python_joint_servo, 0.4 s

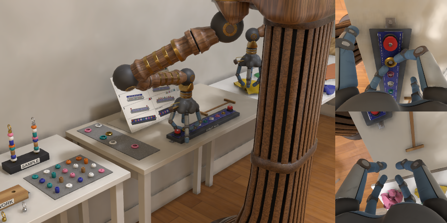R joints 107 90 -122 137 65 -69 103, 318 -497 146, 0 0 -100, 37 -93 0, 42, tips 0 -31 179, 31 1 179, 0 31 179, -31 0 179. L joints 40 64 -124 126 49 -81 -44, 382 60 31, 0 0 -100, 78 62 0, 29, tips 0 23 163, 116 0 177, 0 -25 163, -116 0 176. Torso joints 481. Base. Camera -725 1727 942, 55 -75 -38, -81 -59 1
right.servo_j([1.866, 1.573, -2.135, 2.391, 1.133, -1.197, 1.801])
right.gripper.move(0.042)
right.move_thumb(0.000, -0.031, 0.179)
right.move_index(0.031, 0.001, 0.179)
right.move_middle(0.000, 0.031, 0.179)
right.move_ring(-0.031, 0.000, 0.179)
left.servo_j([0.698, 1.122, -2.170, 2.206, 0.848, -1.413, -0.761])
left.gripper.move(0.029)
left.move_thumb(0.000, 0.023, 0.163)
left.move_index(0.116, 0.000, 0.177)
left.move_middle(0.000, -0.025, 0.163)
left.move_ring(-0.116, 0.000, 0.176)
torso.move(0.481)
base.move(0.000, 0.000, 0.000)

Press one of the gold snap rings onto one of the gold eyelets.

right.servo_j([1.864, 1.573, -2.134, 2.390, 1.136, -1.197, 1.802])
right.gripper.move(0.041)
right.move_thumb(0.000, -0.030, 0.178)
right.move_ring(-0.030, 0.000, 0.179)
left.servo_j([0.696, 1.114, -2.182, 2.186, 0.838, -1.400, -0.768])
left.gripper.move(0.014)
left.move_thumb(0.000, 0.004, 0.148)
left.move_index(0.117, 0.000, 0.177)
left.move_middle(-0.001, 0.004, 0.140)
left.move_ring(-0.118, 0.000, 0.176)
